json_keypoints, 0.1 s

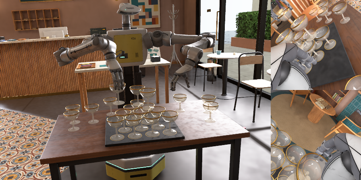R 684 -124 278, 0 -1 -100, 98 19 0, 81, tips 11 2 134, 25 98 136, 7 100 135, -11 95 131. L 540 276 193, 2 0 -100, -28 96 -1, 103, tips 9 9 133, 24 -110 135, 7 -110 135, -11 -111 131. Base. Camera 1973 -175 609, -96 11 -27, 13 99 -6
{"right": {"points": [684.0, -123.6, 398.3, 634.2, -133.9, 278.5, 733.1, -114.5, 278.1], "thumb": [10.7, 2.2, 133.7], "index": [25.0, 98.1, 135.6], "middle": [6.7, 100.2, 135.1], "ring": [-10.8, 95.2, 131.3]}, "left": {"points": [537.8, 276.7, 313.2, 523.2, 335.4, 192.6, 557.5, 217.0, 193.8], "thumb": [8.9, 9.0, 133.3], "index": [24.5, -110.4, 135.5], "middle": [7.0, -110.5, 135.2], "ring": [-11.1, -111.4, 131.4]}, "base": [0.0, 0.0, 0.000]}

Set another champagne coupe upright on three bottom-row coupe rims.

{"right": {"points": [681.9, -73.9, 410.7, 640.6, -87.3, 290.9, 722.3, -61.1, 290.5], "thumb": [9.7, 18.6, 133.7], "index": [24.0, 89.0, 135.5], "middle": [6.6, 93.7, 134.8], "ring": [-10.9, 93.2, 131.3]}, "left": {"points": [494.6, 293.2, 293.8, 486.1, 354.1, 173.8, 505.5, 232.8, 173.7], "thumb": [9.4, 8.2, 133.4], "index": [24.4, -110.5, 135.8], "middle": [7.0, -110.8, 135.2], "ring": [-11.1, -110.7, 131.3]}}
